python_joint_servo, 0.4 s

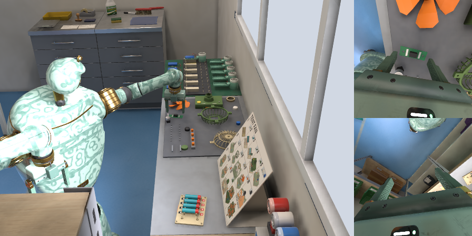R joints 147 61 -104 125 -101 123 -159, 378 -259 278, 0 0 -100, 0 100 0, 110. L joints 138 136 -98 89 114 -135 -59, 100 709 48, -1 0 -100, 88 48 -1, 80. Torso joints 231. Base. Camera 1338 -746 1113, -56 66 -50, 78 63 -3
right.servo_j([2.563, 1.064, -1.808, 2.175, -1.762, 2.146, -2.775])
right.gripper.move(0.110)
left.servo_j([2.409, 2.366, -1.709, 1.553, 1.994, -2.363, -1.035])
left.gripper.move(0.080)
torso.move(0.231)
base.move(0.000, 0.000, 0.000)

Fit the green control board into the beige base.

left.servo_j([2.489, 2.390, -1.760, 1.537, 1.909, -2.341, -1.095])
left.gripper.move(0.038)
